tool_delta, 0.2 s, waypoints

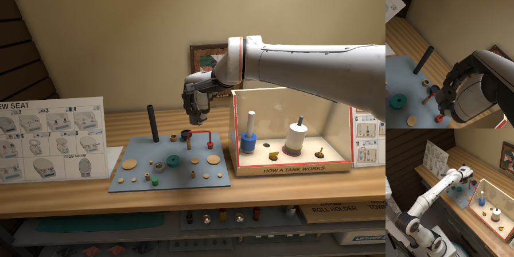R -6 317 575, -12 97 23, -42 -26 87, 36, tips 22 38 177, 34 95 178, 9 95 177, -14 60 79, -31 59 72. Base. Camera 531, -3 54 84, 100 5 0

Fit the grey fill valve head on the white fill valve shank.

R460480465501500498485t503519496i499491498m500492497r500500500l501500500 B500500500
